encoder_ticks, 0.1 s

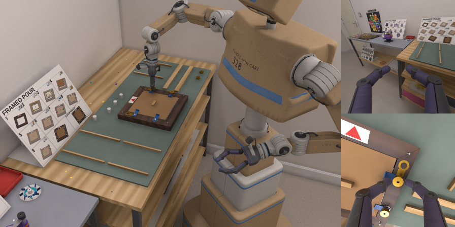R joints 10 83 -35 93 -65 -8 -144, 233 -563 864, 0 0 -100, -53 -85 0, 28, tips 0 -23 146, 0 22 146. L joints -34 27 -27 130 16 -15 95, 331 179 969, 91 -33 -27, -34 -94 0, 34, tips 0 25 146, 0 -25 146. Torso joints 589. Base. Camera 968 905 1937, -40 -69 -61, -87 50 1
2165,2995,1645,3109,1309,1954,408,28,0,-23,146,0,22,146,1661,2351,1740,3529,2229,1882,3127,34,0,25,146,0,-25,146,589,0,0,2048

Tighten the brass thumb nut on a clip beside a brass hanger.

2167,2992,1644,3104,1309,1954,382,28,0,-23,146,0,22,146,1661,2351,1740,3529,2229,1882,3127,34,0,25,146,0,-25,146,589,0,0,2048
